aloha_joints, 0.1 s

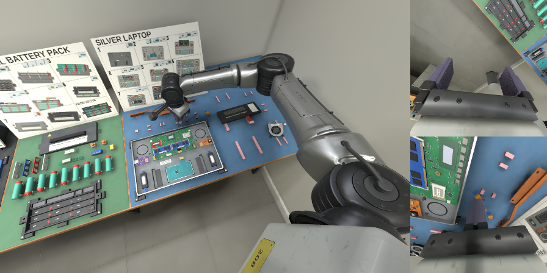R joints 76 46 -88 94 80 -82 -44, 552 -267 48, 0 0 -100, 100 3 0, 0. L joints 125 60 -112 93 107 -98 31, 511 403 334, 0 0 -100, 0 -100 0, 94. Torso joints 302. Base. Head -48 62. Camera 203 -48 612, 31 -35 -88, -74 -67 0
[2.181, 1.046, -1.952, 1.627, 1.875, -1.711, 0.545, 1.00, 1.324, 0.812, -1.544, 1.634, 1.391, -1.425, -0.768, 0.00, 0.302, 0.000, 0.000, 0.000, -0.838, 1.081]

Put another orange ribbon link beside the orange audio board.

[2.181, 1.046, -1.951, 1.626, 1.875, -1.711, 0.545, 1.00, 1.351, 0.811, -1.583, 1.632, 1.409, -1.404, -1.038, 0.00, 0.302, 0.000, 0.000, 0.000, -0.837, 1.081]
